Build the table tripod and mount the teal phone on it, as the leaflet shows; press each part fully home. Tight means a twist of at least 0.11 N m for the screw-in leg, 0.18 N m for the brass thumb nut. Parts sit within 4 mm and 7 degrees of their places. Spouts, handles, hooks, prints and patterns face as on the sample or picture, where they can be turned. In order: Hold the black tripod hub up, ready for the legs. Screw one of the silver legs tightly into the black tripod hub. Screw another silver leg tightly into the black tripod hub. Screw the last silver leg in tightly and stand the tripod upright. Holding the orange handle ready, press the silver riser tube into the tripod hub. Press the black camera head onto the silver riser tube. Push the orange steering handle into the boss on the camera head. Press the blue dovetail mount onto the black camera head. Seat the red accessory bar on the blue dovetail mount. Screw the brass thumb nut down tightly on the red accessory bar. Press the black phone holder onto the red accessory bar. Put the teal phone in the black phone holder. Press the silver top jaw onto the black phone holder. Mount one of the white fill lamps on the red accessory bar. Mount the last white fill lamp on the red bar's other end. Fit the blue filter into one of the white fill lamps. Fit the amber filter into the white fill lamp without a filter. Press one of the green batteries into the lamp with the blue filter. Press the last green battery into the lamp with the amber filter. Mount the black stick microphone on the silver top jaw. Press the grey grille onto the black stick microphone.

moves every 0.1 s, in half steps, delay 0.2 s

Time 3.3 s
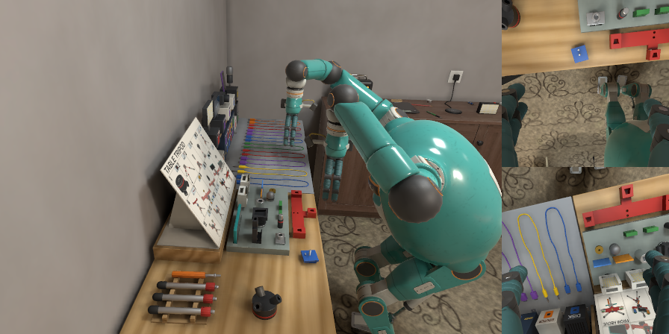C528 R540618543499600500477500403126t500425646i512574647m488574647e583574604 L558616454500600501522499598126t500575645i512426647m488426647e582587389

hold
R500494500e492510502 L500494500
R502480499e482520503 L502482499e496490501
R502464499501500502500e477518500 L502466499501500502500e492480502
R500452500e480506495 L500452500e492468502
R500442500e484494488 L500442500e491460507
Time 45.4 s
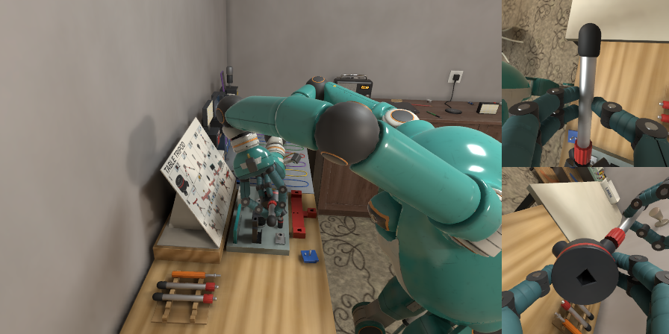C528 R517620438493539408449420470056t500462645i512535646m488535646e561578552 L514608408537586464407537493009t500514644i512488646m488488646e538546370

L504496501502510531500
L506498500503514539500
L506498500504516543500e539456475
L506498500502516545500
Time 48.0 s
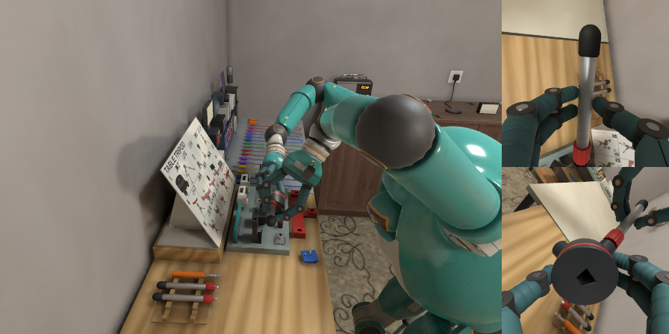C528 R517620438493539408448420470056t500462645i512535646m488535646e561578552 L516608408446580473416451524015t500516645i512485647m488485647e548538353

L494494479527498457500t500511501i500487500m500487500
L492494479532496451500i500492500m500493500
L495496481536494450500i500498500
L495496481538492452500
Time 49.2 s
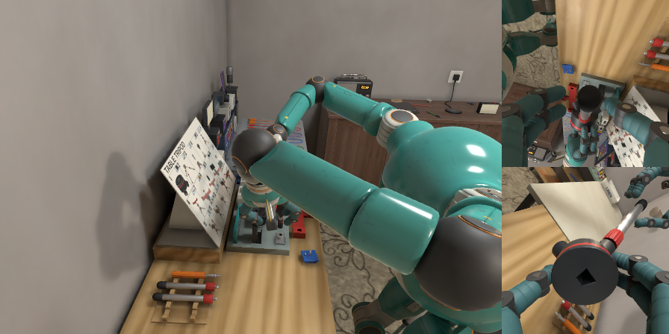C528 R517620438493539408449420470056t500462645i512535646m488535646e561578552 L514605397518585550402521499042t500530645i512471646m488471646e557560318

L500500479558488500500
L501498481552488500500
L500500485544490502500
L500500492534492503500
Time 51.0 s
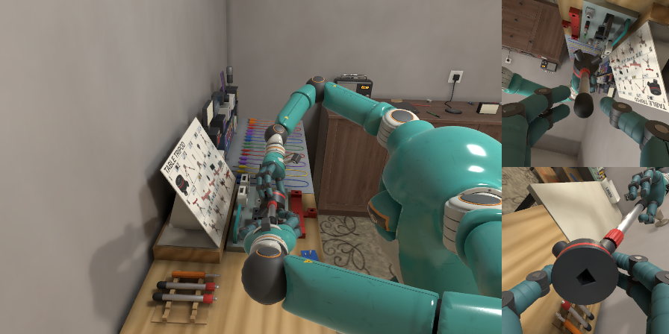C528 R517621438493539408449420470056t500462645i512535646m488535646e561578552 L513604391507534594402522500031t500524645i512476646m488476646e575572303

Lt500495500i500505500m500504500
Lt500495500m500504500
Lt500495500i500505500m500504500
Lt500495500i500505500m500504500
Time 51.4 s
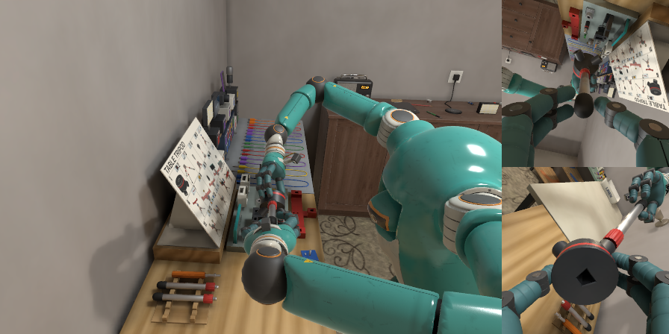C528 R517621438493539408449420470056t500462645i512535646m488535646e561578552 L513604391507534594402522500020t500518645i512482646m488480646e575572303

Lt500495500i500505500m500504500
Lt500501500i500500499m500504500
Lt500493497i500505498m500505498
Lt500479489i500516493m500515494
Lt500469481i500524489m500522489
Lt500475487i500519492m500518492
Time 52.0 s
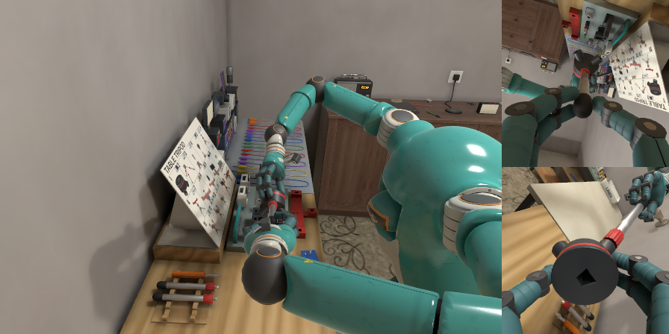C528 R517621438493539408449420470056t500462645i512535646m488535646e561578552 L513604391507534594402522500014t500515646i512485646m488484647e575572303

L500500500500502506500m500518492
L500500500501506516500
L500498500503512534500
L500498500505518553500
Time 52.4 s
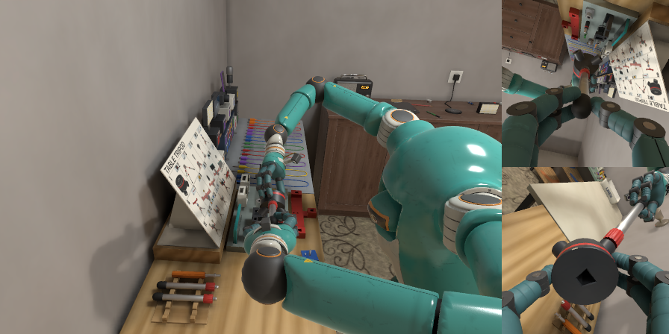C528 R517621437493539408449420470056t500462645i512535646m488535646e561578552 L513604391507534594402520500009t500512645i512487646m488485646e575572303

L500498500504526574500
L502498499505532592500
L502498499507536600500
L502498499508536602500e504500499
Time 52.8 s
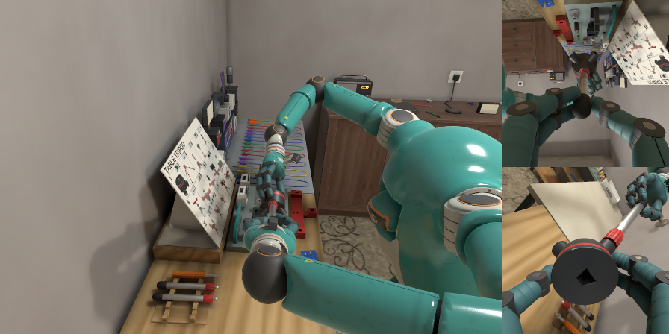C528 R517621437493539408449420470056t500462645i512535646m488535646e561578552 L513604392507534594402483513009t500512645i512487646m488485646e575573302

L502498499506536602500
L502498501506536602500
L502498499507536600500
L502500499506534596500
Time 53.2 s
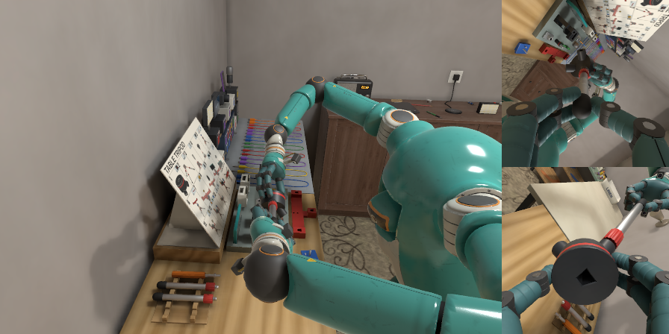C528 R517621437493539408449420469056t500462645i512535646m488535646e561578552 L513603392506534594446422532009t500512645i512487646m488485646e575573302

L502500499504526574500
L502500499503518549500t500475486i500519491m500520491
L502500499504514536500
L502500499503512534500
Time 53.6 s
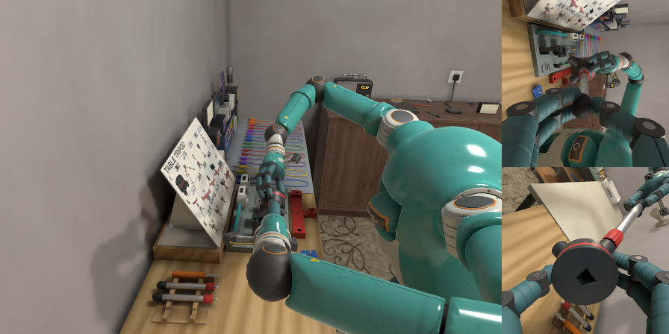C528 R517621437493540408449420469056t500462645i512535646m488535646e561578552 L513603392505534594513407534009t500512645i512487646m488485646e576574301

L502500499503512532500e502492501
L502500499502514537500
L502498499503522562500
L501502498505530584500
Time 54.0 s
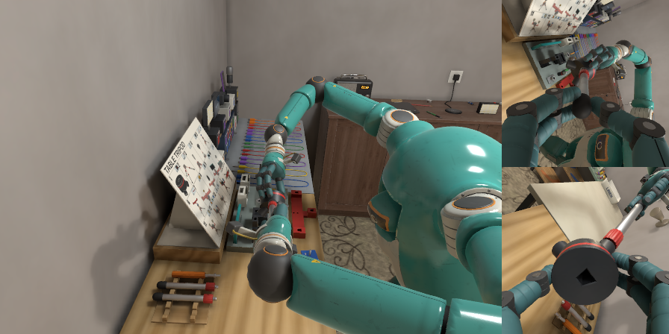C528 R517621437493540408449420469056t500462645i512535646m488535646e561578552 L514603392505534594540413529009t500512645i512487646m488485646e576574301

L501502498506530581500
L501500498505524563500t500481491i500515494m500515494
L502500499503514539500t500493497i500505498m500505498
L500500500501506516500t500501500i500499500m500499500
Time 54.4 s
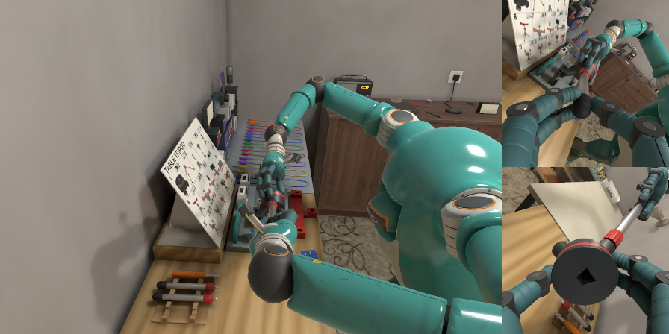C528 R517620437493539408449420469056t500462645i512535646m488535646e561578552 L514604392505534594582444515009t500512645i512487646m488485646e576574301

L500500500500502508500t500502500i500498500m500498500
L500500500502502506500t500503500i500497500m500497500
L502500499502502506500t500504500i500496500m500496500
L500500500500502506500t500507500i500495500m500494500
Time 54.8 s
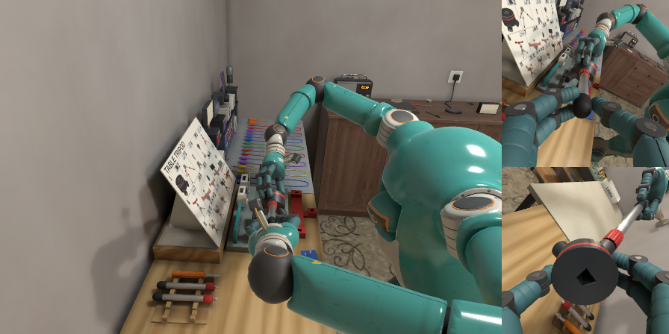C528 R517621438493539408449420469056t500462645i512535646m488535646e561578552 L514604392505534594592461509013t500514645i512485646m488483646e576575301

L500500500499502504500i500495500m500496500
Li500497500m500499500
L500500500500498494500
L500500500499494484500
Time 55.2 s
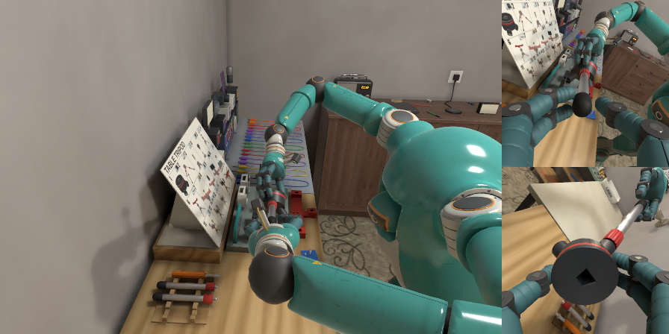C528 R517621438493539408449420470056t500462645i512535646m488535646e561578552 L514604391505534594593464507024t500521645i512480646m488478646e577575301

L500500500498488465500
L500498500496482449500
L500498500494474427500
L500498500493468410500
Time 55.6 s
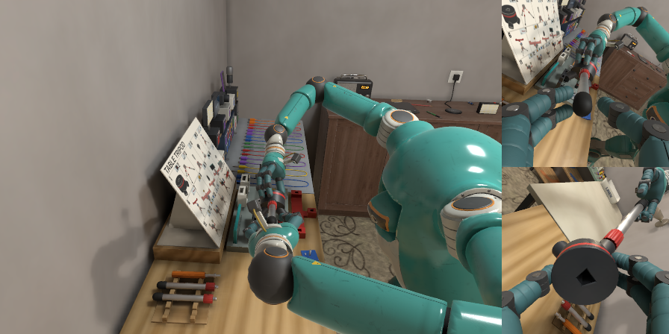C528 R517620438493539408449420470056t500462645i512535646m488535646e561578552 L514604391506533594587453512026t500522645i512479646m488479646e576575301

L498498501493464402500
L498498501494464400500
L498500501495464402500e499492502
L498500501493464402500
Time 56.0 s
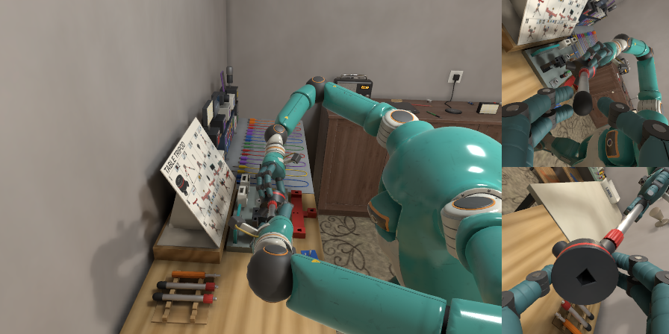C528 R517621438493539408449420470056t500462645i512535646m488535646e561578552 L514603391506534594540413529026t500522645i512479646m488479646e576574301

L498500501493464400500
L498502501493464400500
L498502499493464402500
L498500499493464402500
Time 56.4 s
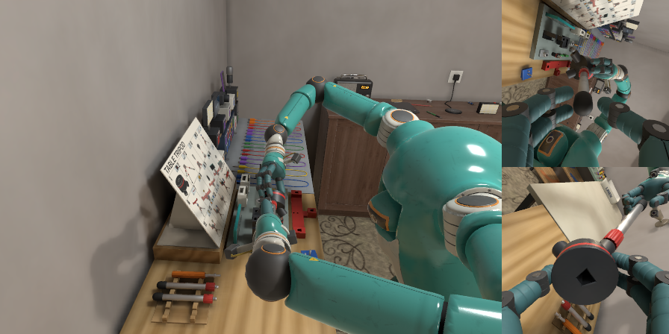C528 R517621438493539408449420470056t500462645i512535646m488535646e561578552 L513603392506534594464413534026t500522645i512479646m488479646e576573302

L498502501495464402500
L500502500494464400500e495490505
L500502500493464400500
L500500500493464400500
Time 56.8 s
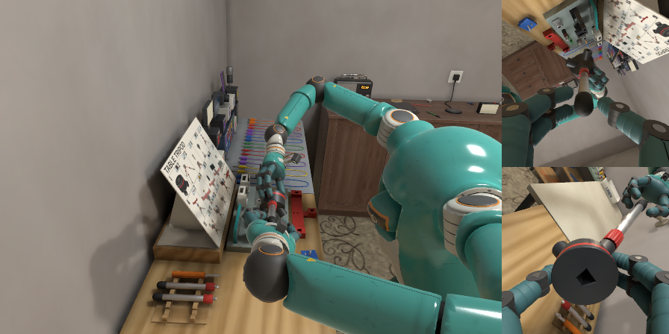C528 R517621438493539408449420470056t500462645i512535646m488535646e561578552 L513603392506534594409463520026t500522645i512479646m488479646e575573302

L501502498493464402500
L501502498495466402500
L502502499494464400500
L502502499493464400500
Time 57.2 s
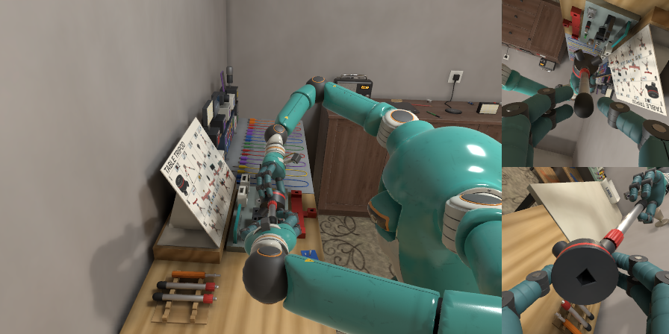C528 R517621438493539408449420470056t500462645i512535646m488535646e561578552 L513604391507534594406534494026t500522645i512479646m488479646e575572303

L502500499493464400500
L502500499495464402500
Rt500538488 L502500501495464402500e501494502
L502500499494466406500
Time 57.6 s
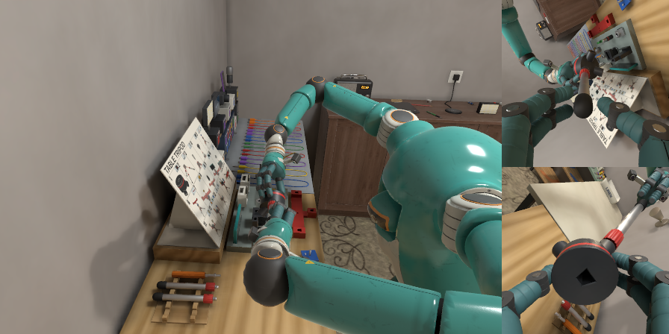C528 R517620438493539408449420470056t500462645i512535646m488535646e561578552 L513604391507534594457586472026t500522645i512479646m488479646e575571303

L502500499494476429500
L502500499497484451500
L502500499498488463500
L502500499499488467500
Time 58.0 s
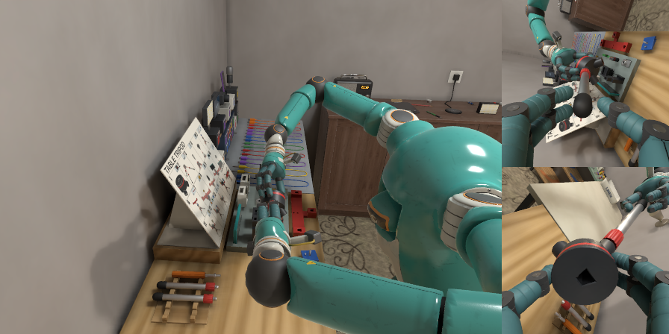C528 R517621438493539408449420470056t500461645i512535646m488535646e561578552 L514604391506533594525591466026t500522645i512479646m488479646e576571303

L500500500498488469500
L501498502497488468500
L502498501496484457500
L502500499497482451500t500497500i500503500m500503500
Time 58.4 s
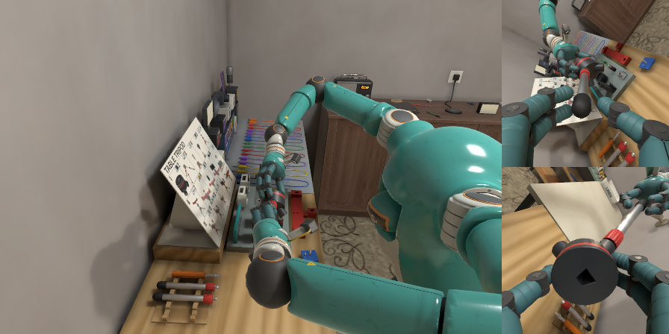C528 R517621438493539408449420470056t500461645i512535646m488535646e561578552 L514604391506533594550581469026t500522645i512479646m488479646e576570303

L502500499499486459500t500496500i500504500m500504500
L500500500499492475500t500496500i500504500
Lt500496500i500504500m500504500
L501500502t500496500i500504500m500504500
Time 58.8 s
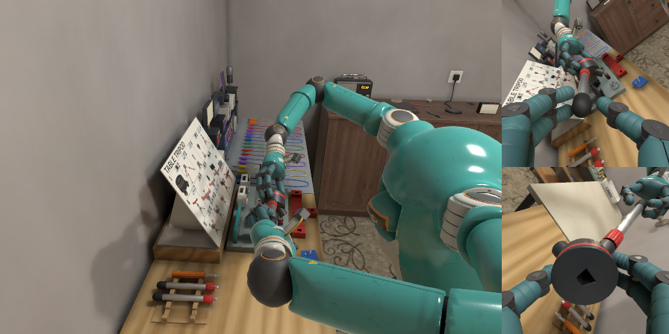C528 R517621438493539408449420470056t500461645i512535646m488535646e561578552 L514604391506533594575560474022t500520645i512481646m488481646e576570303

Lt500496500i500504500
Lt500496500i500504500m500504500
Lt500495498i500504499m500504499
Lt500482491i500514494m500514494
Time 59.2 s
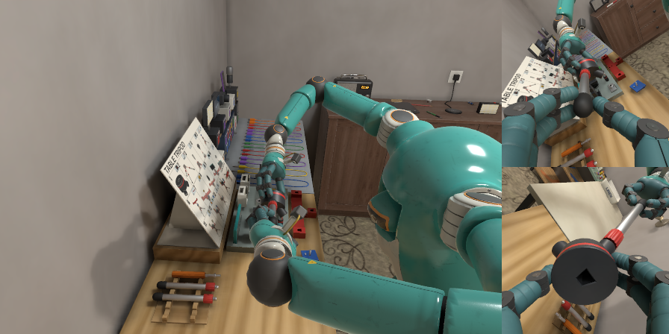C528 R517621438493539408449420469056t500461645i512535646m488535646e561578552 L514604391506533594578557475014t500516646i512485647m488485646e576570303

L500500500501500502500t500470482i500523488m500523488
L500500500500502508500t500468480i500526487m500526487
L500500500501506516500i500526487
L499500498501512533500e499494502
L499500498504518551500
L500500500504526574500
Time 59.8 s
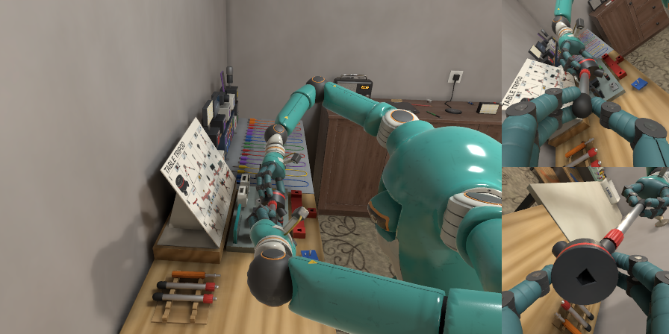C528 R517620437493539408449420470056t500461645i512535646m488535646e561578552 L514604391506533594574562474009t500513644i512487646m488487645e576570303

L498502499505532590500
L498500499506534596500
L498500499506534596500
L498500499507534598500
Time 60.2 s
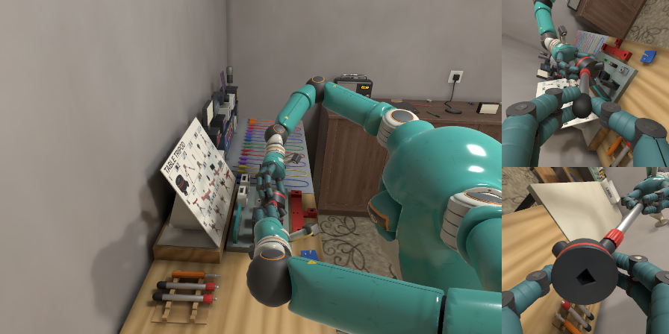C528 R517621437493539408449420470056t500461645i512535646m488535646e561578552 L514604391506533594529590467009t500513644i512487646m488487645e576570303

L498500499505534598500
L498498501505534598500
L498498501507534598500e500500500
L499498498507534598500
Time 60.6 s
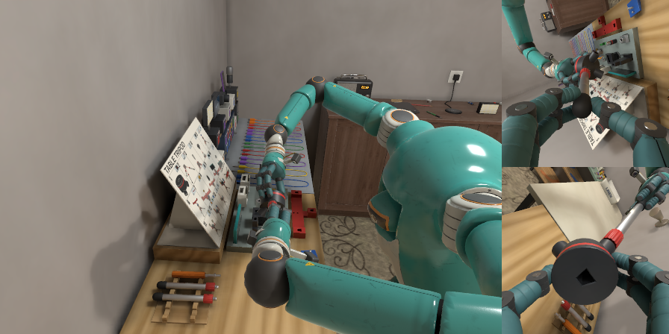C528 R517621437493539408449420470056t500461645i512535646m488535646e561578552 L513605391506533594456585473009t500513644i512487646m488487645e575572302

L500496500507534598500
L500498500506534596500
L500498500507534598500
L500496500507532598500
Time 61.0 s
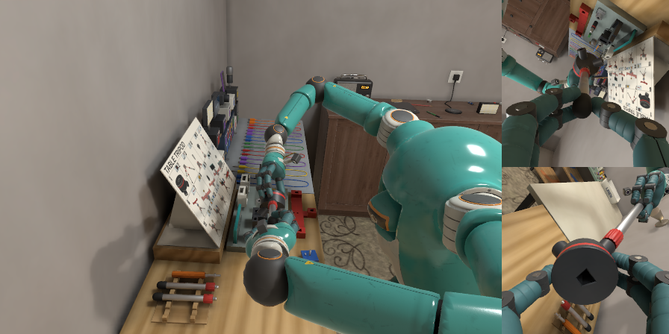C528 R517620437493539408449420469056t500461645i512535646m488535646e561578552 L513604392507533594406534495009t500513644i512487646m488487645e575572302

L500496500507532598500e506498498
L501498498506534600500
L502498499506534600500
L502498499507534598500
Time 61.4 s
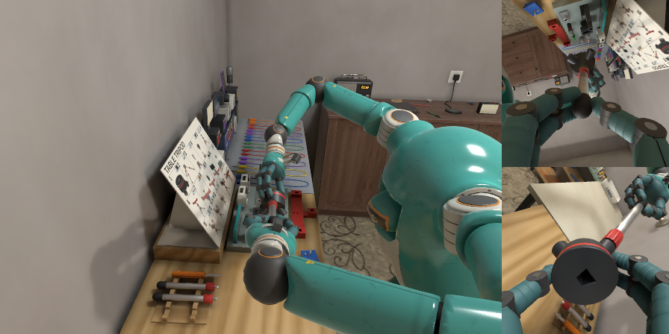C528 R517620437493539408449420469056t500461645i512535646m488535646e561578552 L513604392506533594408464519009t500513644i512487646m488487645e575573302

L502498499507534598500
L502498499507534598500
L502498499507534598500
L503500497507536598500e504498499
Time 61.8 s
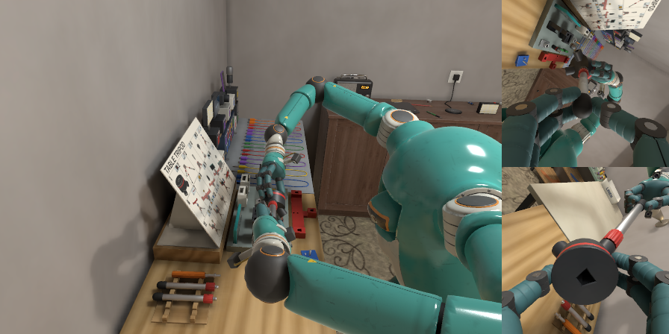C528 R517620437493539408449420469056t500461645i512535646m488535646e561578552 L513603392506533594462414533009t500513644i512487646m488487645e575574302

L503500497506536596500
L502498499507534598500
L501500498508534593500
L503500497506530581500
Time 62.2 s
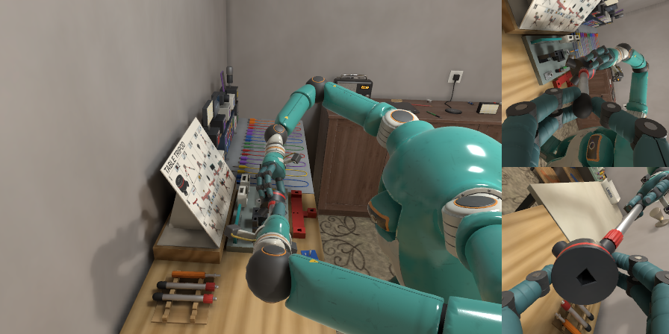C528 R517620437493539408449420469056t500462645i512535646m488535646e561578552 L514603392506534594528409531009t500513644i512487646m488487645e576574302

L501502498506524565500t500476487i500520491m500519491
L501500498504516543500t500492497i500507498m500507498
L501500498503510524500t500501500i500499500m500499500
L502500499501504512500t500502500i500498500m500498500
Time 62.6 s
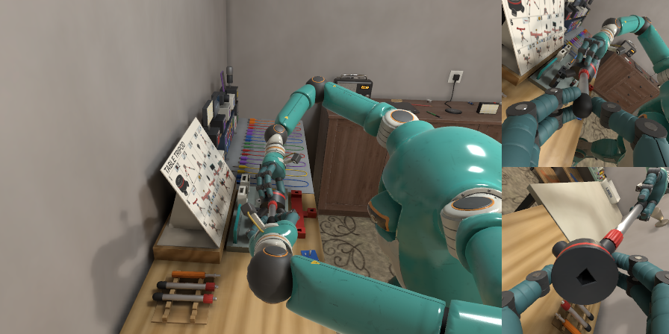C528 R517620437493539408449420469056t500461645i512535646m488535646e561578552 L514604392506533594585448513009t500513644i512487646m488487645e576575301

L500500500t500502500i500497500m500497500
L500500500499498496500t500503500i500497500m500496500
L500500500498496484500i500497500
L500498500498488465500t500502499
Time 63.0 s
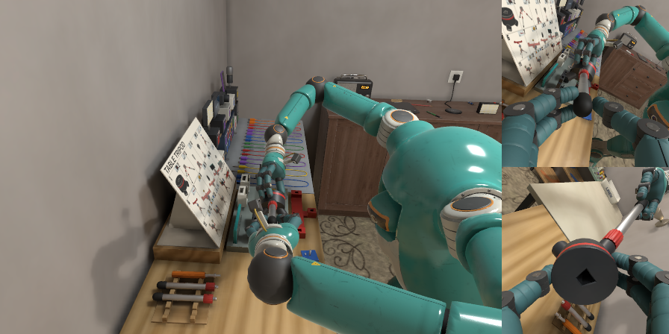C528 R517621437493539408449420470056t500461645i512535646m488535646e561578552 L514604392506533594591459509015t500516645i512484646m488484646e576575301

L500498500497482447500
L500498500496474426500t500501500
L498500501493468410500t500502501i500499500m500499500e499492502
L498500501493466402500t500503501i500498500m500498500
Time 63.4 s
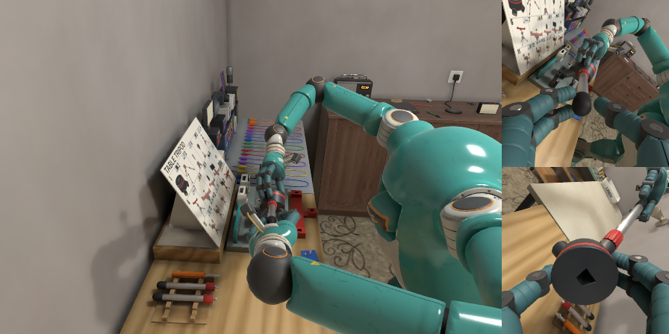C528 R517621438493539408449420470056t500461645i512535646m488535646e561578552 L514603392506533594577439516020t500518644i512481646m488481646e576575301

L498498501494464400500
L498500501494464400500
L498500501493464402500
L498500501493466400500t500501500
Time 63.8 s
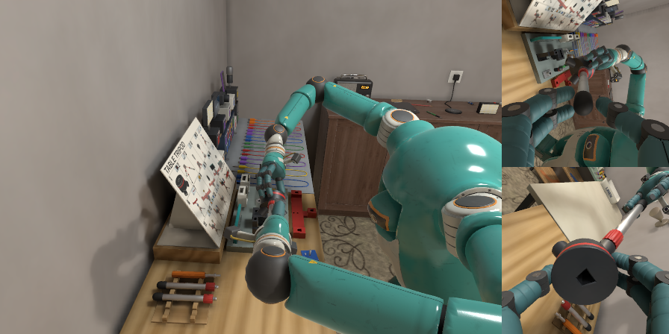C528 R517621438493539408449420470056t500461645i512535646m488535646e561578552 L514603392506533594515406532024t500521645i512480646m488480646e576574302

L498500499494466398500e497494503
L498502499494464400500
L498502501493464400500
L500502500493464400500
